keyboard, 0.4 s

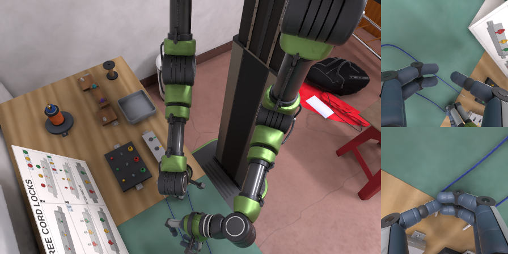R -25 1020 406, 0 100 1, -33 1 -94, 0, tips 0 -12 127, 12 -2 128, -12 -1 129. L -34 925 213, -47 88 -4, -81 -41 42, 18, tips 0 18 130, 12 -17 131, -12 -17 131. Base. Camera 1018, 0 83 56, 100 0 0

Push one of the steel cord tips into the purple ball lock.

R> thumb 0 1 -1 index 0 -1 -1 middle 0 -2 -1
